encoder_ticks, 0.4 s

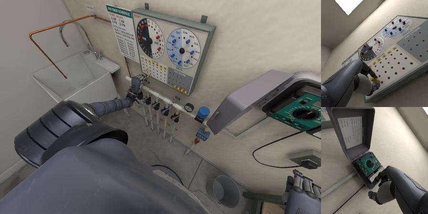R joints -49 29 11 133 43 23 -37, 385 -310 1084, 94 -13 -32, 35 31 88, 11, tips 15 28 125, 16 64 125, 6 44 75, -10 40 66, -21 39 60. L joints 7 51 -36 62 57 74 3, 547 482 1009, 100 -2 0, 0 0 -100, 2, tips 15 -35 124, 16 -57 125, 7 -46 63, -10 -43 56, -22 -42 51. Torso joints 816. Base. Head 36 55. Camera 109 42 1516, 46 34 -82, 59 -81 0
1486,2373,2173,3559,2534,2314,1627,11,15,28,125,16,64,125,6,44,75,-10,40,66,-21,39,60,2127,2623,1643,2751,2698,2891,2084,2,15,-35,124,16,-57,125,7,-46,63,-10,-43,56,-22,-42,51,816,0,0,2048,2457,2674

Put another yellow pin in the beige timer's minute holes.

1486,2373,2172,3559,2534,2314,1627,11,16,29,124,15,65,125,6,44,75,-10,40,67,-21,40,59,2130,2622,1644,2754,2698,2885,2080,0,16,-47,120,18,-45,121,7,-46,63,-11,-43,56,-22,-42,51,816,0,0,2048,2457,2674
